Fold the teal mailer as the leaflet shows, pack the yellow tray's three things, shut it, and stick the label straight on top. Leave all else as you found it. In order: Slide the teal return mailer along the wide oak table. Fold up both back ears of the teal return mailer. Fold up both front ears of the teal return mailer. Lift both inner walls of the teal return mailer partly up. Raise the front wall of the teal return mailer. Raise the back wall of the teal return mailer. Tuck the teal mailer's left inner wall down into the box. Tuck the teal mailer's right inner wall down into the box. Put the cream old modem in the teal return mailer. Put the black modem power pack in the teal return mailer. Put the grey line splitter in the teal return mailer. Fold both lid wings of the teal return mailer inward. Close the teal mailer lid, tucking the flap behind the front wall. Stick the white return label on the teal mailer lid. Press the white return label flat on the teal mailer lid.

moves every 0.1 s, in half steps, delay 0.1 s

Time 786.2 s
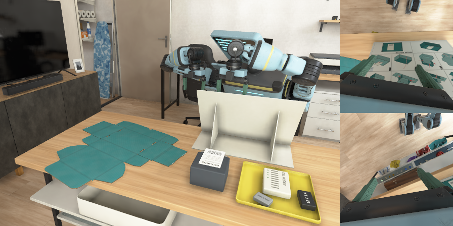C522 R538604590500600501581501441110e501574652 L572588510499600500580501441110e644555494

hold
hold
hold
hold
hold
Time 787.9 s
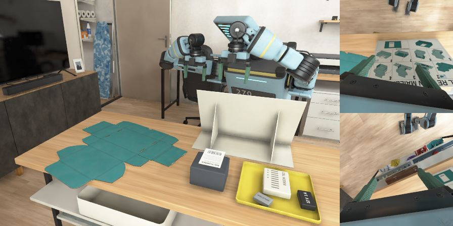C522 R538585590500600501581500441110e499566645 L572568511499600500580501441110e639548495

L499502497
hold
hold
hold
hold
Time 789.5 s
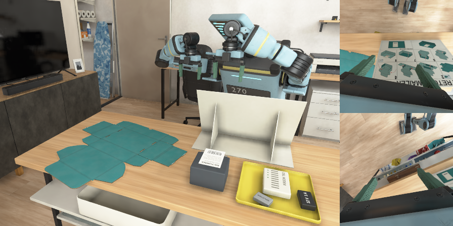C522 R531585592500600501582500442110e490565647 L566568514499600500582501442110e634547500

B502478507
B503476507
B503475508
B503473508
B503472508
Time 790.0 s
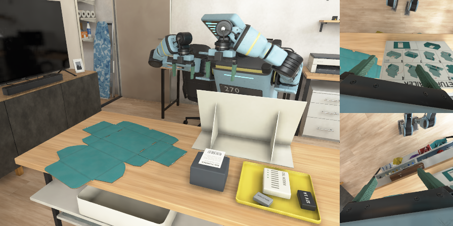C522 R521585595500600501583500444110e479565649 L558568518499600500583501444110e626547505

B503470509
B503469510
B504468510
B504467510
B504465510
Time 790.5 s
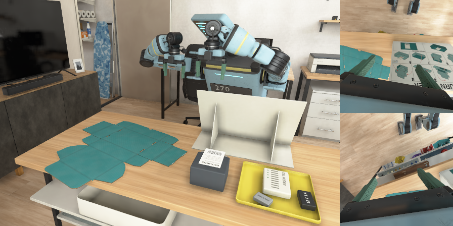C522 R508585599500600501585500447110e464565651 L547568523499600500585501447110e616547513

B504464511
B504463511
B504463511
B505462512
B505461512
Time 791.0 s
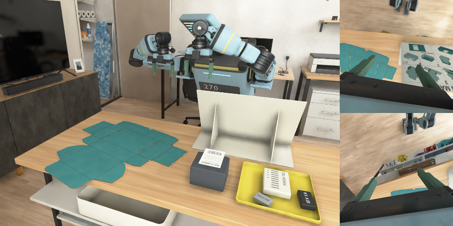C522 R490585604500600501587500451110e441565654 L533568529499600500587501451110e600547523

B505460512
B504460512
B505459513
B505459513
B505459512
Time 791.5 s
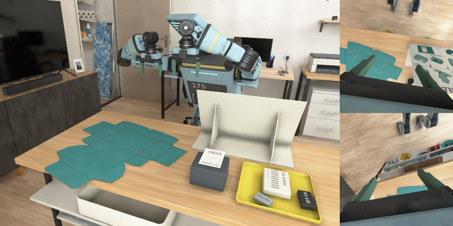C522 R471584607500600501589500455110e420565655 L518568535499600500589501455110e585547532

B504459512
B505459513
B505459513
B505459512
B505459512
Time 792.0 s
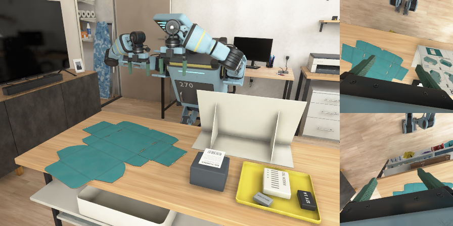C522 R454585609500600501591500459110e404565655 L504568539499600500591501459110e573547538

B505459513
B504460512
B504460512
B504461512
B505462512
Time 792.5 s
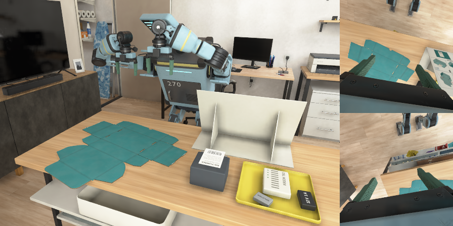C522 R435585611500600501593500463110e383565655 L488568543499600500593501463110e557547546

B505463511
B504464511
B504464511
B504465511
B504467510
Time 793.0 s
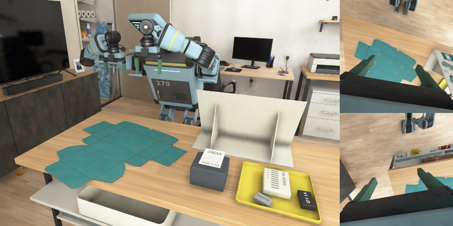C522 R418585612500600501595500467110e364565654 L474568546499600500594501467110e542547552

B503468510
B503469509
B503471509
B503472508
B503473508
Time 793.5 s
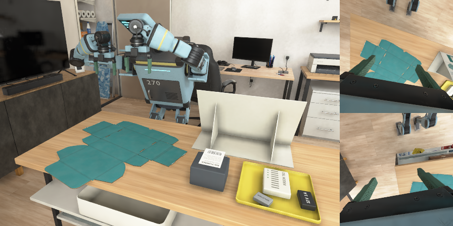C522 R402585613500600501596500471110e345565652 L460568549499600500596500471110e528547558

B503475508
B503477507
B503478507
B502480506
B502482505
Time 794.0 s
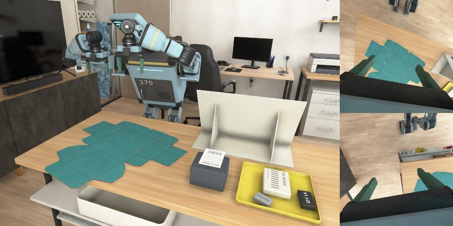C522 R391585612500600501597500474110e333565650 L451568550499600500596501474110e518547561

B502484505
B502485505
B501487504
B501489503
B501492502
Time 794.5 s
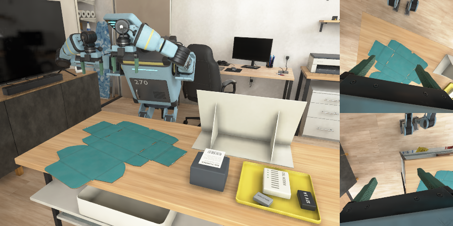C522 R384585612500600501597500475110e327565649 L445569551499600500597500475110e513547562

B501494502
B500495502
hold
hold
hold
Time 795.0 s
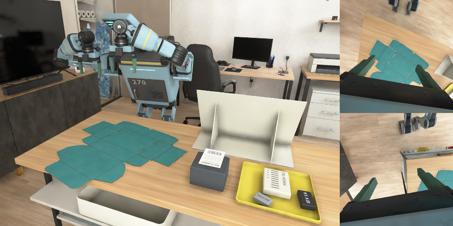C522 R381585612500600501597500476110e324565648 L443568552499600500597500476110e511547563

hold
hold
hold
E504500
E524500
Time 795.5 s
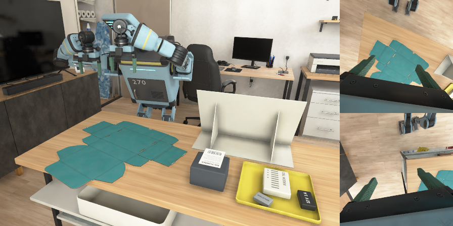C522 R382585612500600501597500476110e324565648 L443568551499600500597501476110e511547563

E555500
E589500
E612500
E618500
E604500
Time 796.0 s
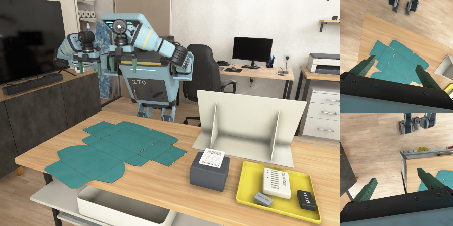C522 R382585612500600501597500476110e324565648 L443568551499600500597501476110e511547563

E572500
hold
hold
hold
hold
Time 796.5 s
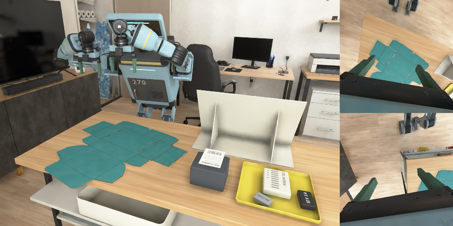C522 R382585612500600501597500476110e324565648 L443568551499600500597501476110e511547563

hold
hold
R505504493500500500490 L503504495500500500490
R523522454500506500500e512486470 L516530475500506500500e528500496
R545542412500510500488e525470441 L531558451500510500480e548496495
R558552390500512500500e536478420 L539572435500512500500e554496496
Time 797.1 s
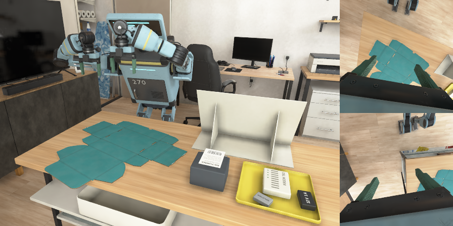C522 R383586608500600501597500474100e325564646 L444571550500600499597500474100e513548563

R560556388498514500490e544498406 L541574435500512500490e545516491
R556556390498514500500e550512405 L537572440502514500500e534534487
R556556390498512500490e553518411 L537572440502514500490
R558556388498512500500e562516414 L539572437500512500500
R560556390498514500490 L539572439498512500490
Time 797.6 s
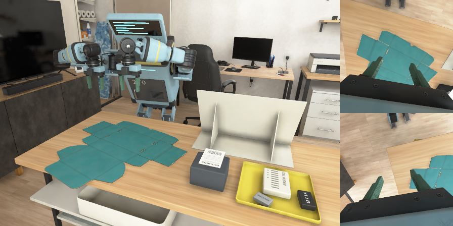C522 R400602577500600501593501462070e340564617 L455592531500600500592500461070e525555559

R558556390498514498500 L539572439500512500500
R556554390498514498490 L537570440500512502490
R558556388498512500500 L537572440500514500500
R560554388498512500490 L537572438498514500490
R558554392498512500500e601520444 L537572440498512500500e503532495
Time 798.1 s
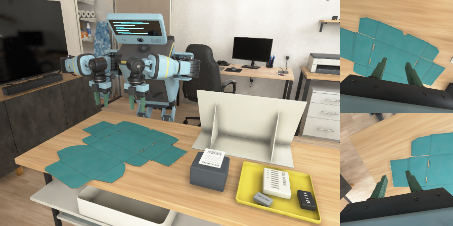C522 R415617547500600501587501451044e362571598 L466612515500600500587500450043e529567557

R555552396498514500490e606518451 L536568442500512500490e496528499
R547546412498512500500e600518464 L531556451500510500500
R539538423498508498500 L524548460500508500500
R534532432498508500500 L521542464498508500500
R527526449498506500500 L516534473498506500500
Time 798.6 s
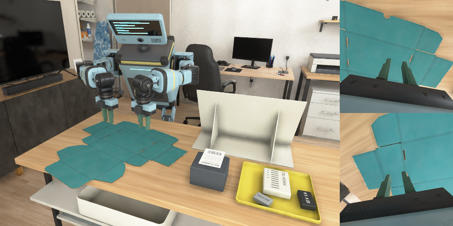C522 R427628525500600501582500443030e384575589 L474627502500600501582500443030e528572557

L510516486
hold
R498500500
hold
R502518510 L512514498
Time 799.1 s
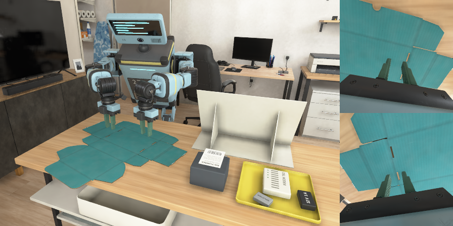C522 R430631518500600500581500441030e395576587 L476631499500600500581500441030e527575556

R503546530 L530542499
R501556532 L535552501
R499540518 L520540501
R501522504 L504522499
R500518502 L500514500
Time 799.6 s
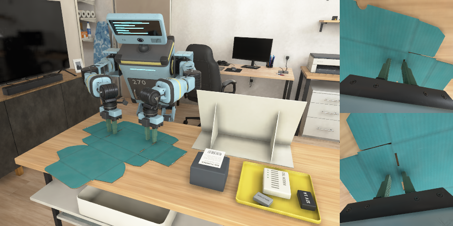C522 R430640523500600499581500441030e388582588 L481640499500600500581500441030e531580557

R500520502 L500510500
hold
hold
R500514502
R499510504 L498508502
R492508515502496500500 L495508519502496500500
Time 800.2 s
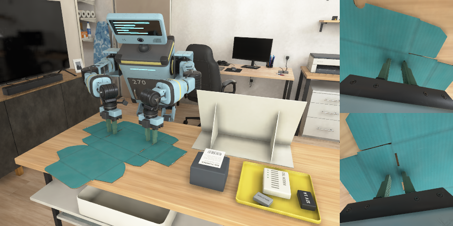C522 R430640523500600499581500441030e388582588 L481641499500600499581499441030e532580557

R484510529502490500500e459498508 L490508542502490500500
R476510540502486500500 L485508563502486500500e537496504
R471510547502484500500 L483508573502484500500
R469510551502482500500 L480508582502482500500
R468510555500482500500 L479508588502480500500
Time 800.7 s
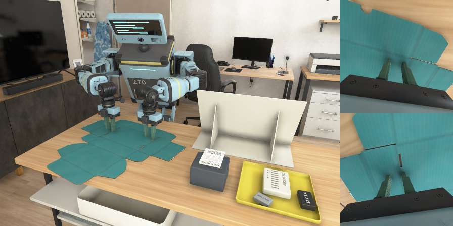C522 R425640533500600500587499451029e374581592 L477640514500600499587500451029e541579558

R466510558500480500500 L478510592502480500500
R465510560502480502500 L476510595502480498500e517498504
R468510557502480500500 L476510593502480498500
R468510555504480499500 L475510591502480500500
R470510553502482500500 L476510583502482500500
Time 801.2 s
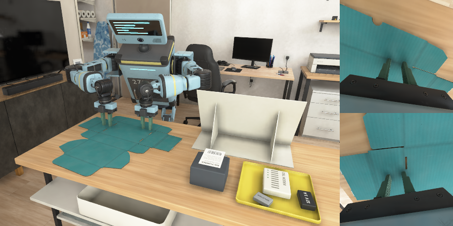C522 R418640546500600499594499466029e362581598 L472640536500600499594500466029e545578559

R473510549502482502500 L478510578504484497500
R476510542502486502500 L480510570502486498500
R481510535502488500500e473498520 L484510557502488500500e490500498
R489510522 L489510534
R495510509
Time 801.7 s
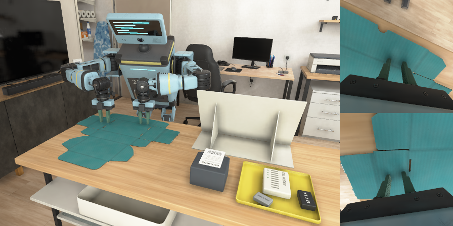C522 R412640557500600499598499479030e352581605 L467640552499600499598501479029e544579558

L499510506
hold
R498508502 L499508504
R498498502 L498498502
R500488500 L500490498502502498500
R509486491500510500500 L508488472500512498500
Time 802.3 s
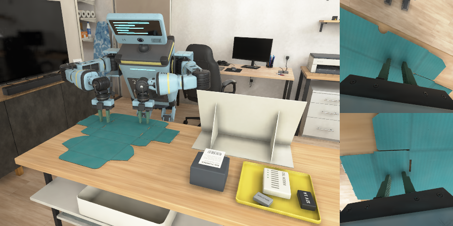C522 R412639557500600500598500479030e351580605 L467640553500600500598500479030e543578558

R520494483500522500500 L518492447500522500500
R527500480500528500500 L522498434500526502500
R525502480500526500500 L521502436500524500500
R514510488500516500500 L512510460500516500500
R504520497500504500500 L504518487
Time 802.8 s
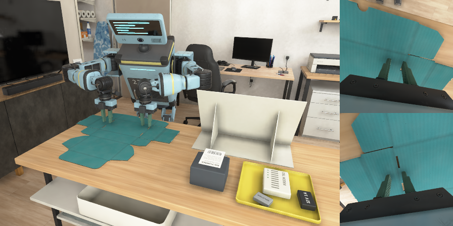C522 R418639553500600500592500460030e357581601 L472639539500600500592500461030e545579559

R496516503500496500500 L498516510500496500500
R490510503500490500500 L493510521500490500500
R484510504502486500500 L489510532500486498500
R483510505500484500500 L487510536502484498500e496498499
R481510507500482500500 L486510541502484500500
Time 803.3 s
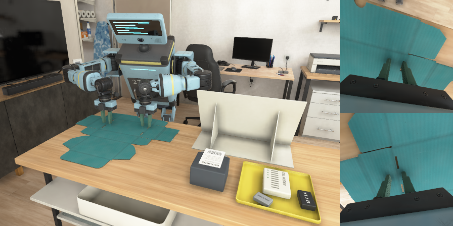C522 R416640554500600500595500468030e355581602 L470640544500600499595500469029e545579559

R481510507500482500500 L486510541502484500500
R483510505500484500500e489496508 L487510536502486498500
R484510504500486500500 L488510530502488498500
L493510519
hold
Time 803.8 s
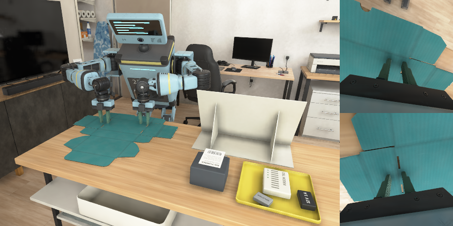C522 R413640555501600500598499480029e353580604 L467640551500600499598500480029e544579558

hold
hold
R496498501 L499498504
R496482501 L499484504
R498462500 L498462502500498500500
R495452495500500500503 L503452491500500500503
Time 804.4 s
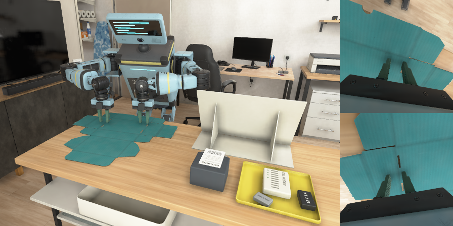C522 R412636555500600500598499480030e352579605 L467637552500600500598500480030e543577558

R473468470500502498500 L513468441501504504500
R448492441499506494504 L523492387503506508506e510496502
R436506427499508492500 L529504360503506508500e504502501
R436506427497508492503 L529504358501508508503e485506496
R439504432497508492500 L528504368501508508500e473510494
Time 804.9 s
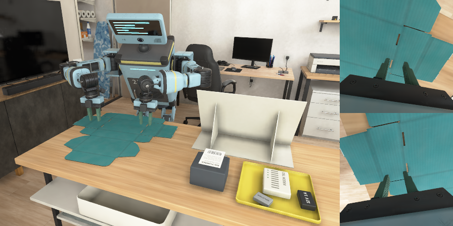C522 R402632543505600499597495476040e352578605 L472633528496600502597505476039e545576559

R444504438497506492500 L528504376501506508500e463508494
R461504455499504496500 L517504412499504506500
L506502463
R497498496 L501498494498502500500
R500498502498500500500
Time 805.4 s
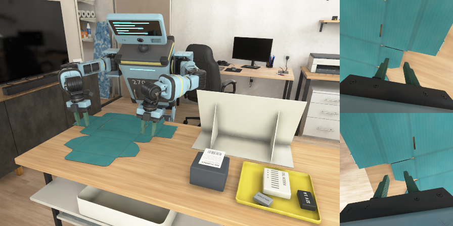C522 R392633532509600498596491472040e354579603 L477634506491600503596510472039e538578557

L498500500
hold
hold
hold
R504520497 L500518500
R506536497 L502536500
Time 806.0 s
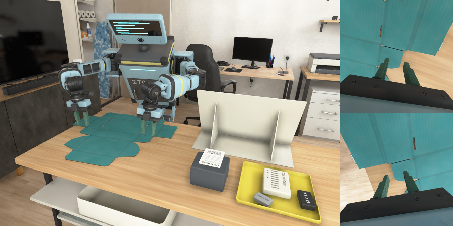C522 R392633532509600497596490472040e354579603 L477634506491600503595509472039e537578557

R506536497 L502538500
R504524497 L500524500
R506512499 L496512501
R508506499 L490506503
R512504496 L488502504
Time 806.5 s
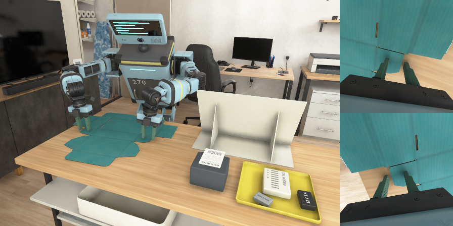C522 R393640531509600497596491472040e355583603 L477641506491600503595509472040e537581557

R516504496e509494493 L486502504
L490502502
hold
R508502497 L496502501500500502500
hold
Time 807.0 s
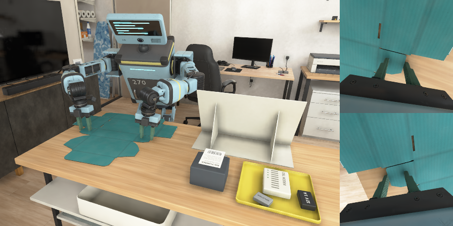C522 R394640531508600498596492472042e356582602 L475641507492600503596509472041e536581557

L496500501
R506496499 L494496501
R506490499 L492490501
R506484499 L488482504
R510480498 L488478504
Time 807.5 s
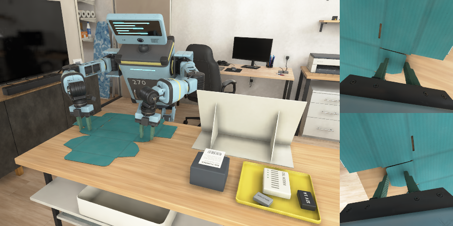C522 R394639531508600498596492472041e356581602 L475639506492600502596509472041e536581557

R514476498500500500500 L486476504500500500500
R516472498501500504500 L484474504499500496500
R519472495501498506500 L481472507497500492500
R519474495501498506500 L481474507497502492500e475476496
R502488500499500496500 L498490500501502504500
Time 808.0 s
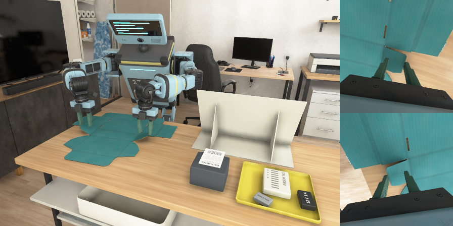C522 R396632530503600499596497472042e358578600 L473633507497600500596503473042e533578557

R481508507496500486500 L519508495504500516500
R475528508498500488500 L523526492
R486532504 L514532496503500506500
R498532500500500498500 L504532499
R500526500 L502528500500500500500
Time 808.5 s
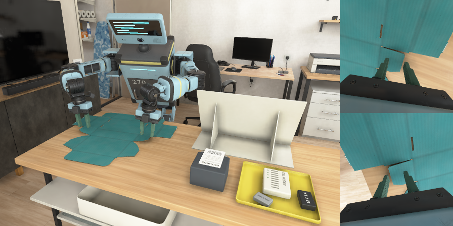C522 R393637531509600498596491472040e355580602 L476637506491600503596510472039e537579557

R506514499 L494514501
R512502496 L488502504
R514486496 L486486504
R514472496 L486472504
R521460495 L479460507
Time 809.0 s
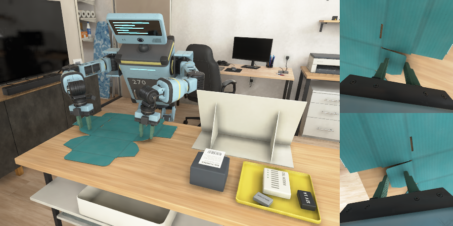C522 R395636531509600498595491472041e356581602 L474637507492600503596509472041e535580557

R531458491e518474487 L469458509
R547460487497498492500 L453462513503502508500e480480499
R560468483496498484500 L440468517504502516500e477486497
R568478480495500479500 L432478519505500519500
R574490479492500477500 L428490521506500523500
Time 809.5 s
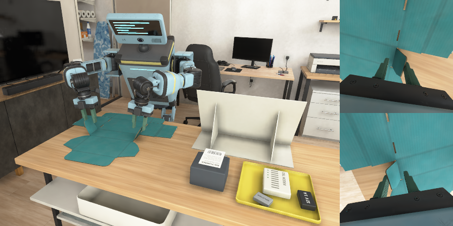C522 R405627528515599496595484473040e360577599 L464628510485599504595516472040e531576557

R574506481492500475500 L426508521508500525500
R570522479492500475500 L428520521508500527500
R558540483492500477500 L440540517508500523500
R545548487495500481500 L455548513505500519500
R525536494496500488500 L475534506
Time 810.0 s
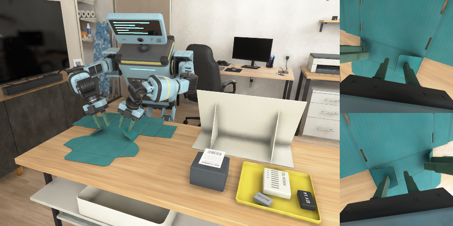C522 R423632523536593489589463474040e366584596 L446633515465593511589537474040e526583557

L492512501501500504500
R502502500 L498500500500500502500
hold
R500498500 L500496500e504492499
R500474500e498480498 L500472500e504478497
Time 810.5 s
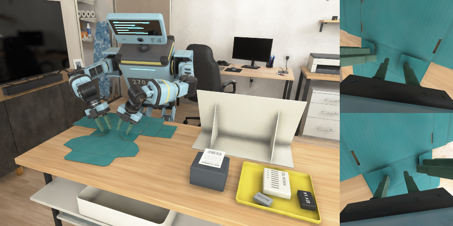C522 R425635522539591488588459475040e366587596 L444636516461591511588540474040e525586557

R500444500 L500444500
R500426500 L502428500
R497432509 L507432505
R489458544503500506500 L535458531497500494500
R477486585504500512500e435480536 L568488558496500486500
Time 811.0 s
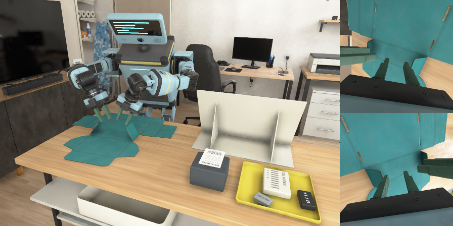C522 R424620526537592489588461474040e363579597 L447621518463592511588539474039e530578557

R470500608504500516500e424486548 L588500575495500483500e597486511
R465502617507500517500e429488551 L593502581495500483500e600484519
R466512619507500517500e437494550 L593512581497500482500e595490526
R467522616507500517500e443498551 L593524579497500482500e585498527
R467534612506500515500e449502550 L589536579497500482500e578502531
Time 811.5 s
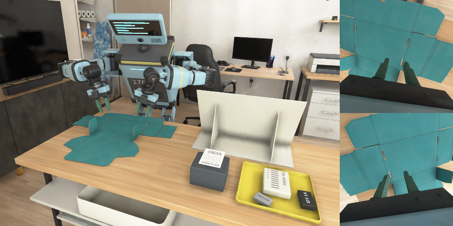C522 R415622556523597493593476473040e345577611 L471623539477597506593524473039e555576562

R467544612506500515500 L589544579497500482500
R469548612507500517500 L589548577497500482500
R468546608507500517500 L588548573497500482500
R477532574 L560532551498500488500
R490512530503500504500 L524512523
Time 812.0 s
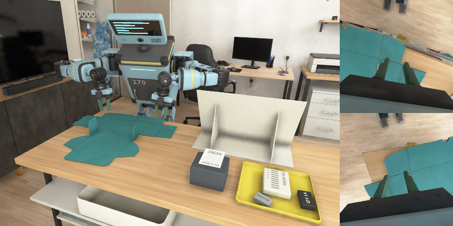C522 R408632582510599497595489472040e336579621 L491633556490599503596510473039e571578569

R499502504
hold
hold
hold
R498520500 L492518501
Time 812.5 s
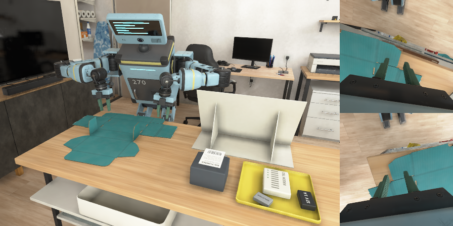C522 R407633583509600497595490472040e335580623 L493634558491600503596510472039e573579571

R496536501 L486536502
R496536503 L490536502
R498524500e502504500 L494524501
R504512499 L496512501
R510504497 L492506501
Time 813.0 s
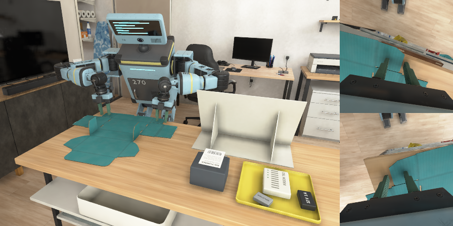C522 R407640584509600497595490472040e335583624 L491640558491600503596509472040e571582570

R514504496 L488504502
R517504495 L484504504e487496492
L488504504500502502500
hold
hold
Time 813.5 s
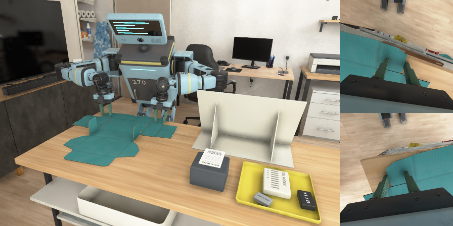C522 R409640583508600498596492472042e336582621 L489640558492600502596508472042e569581569

R506498497 L492498503
R506490497 L492490503
R508484497 L490484503
R512480498 L488480504
R514476498500500500500 L486476504500500500500
R516474496500500502500 L484474504500500498500
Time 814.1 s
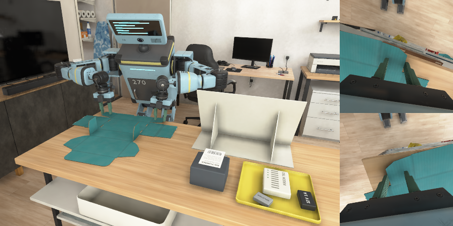C522 R409637583508600498596492472043e336581621 L489638559492600502596508472042e569580568

R519472495501500506507 L481472507499502494507
R519474493501500506500 L481474507497502494500
R502490500499498496500 L498490500501500504500
R481508505496500484500 L519510495504500516500
R477524506496500486510 L523526494504500514510
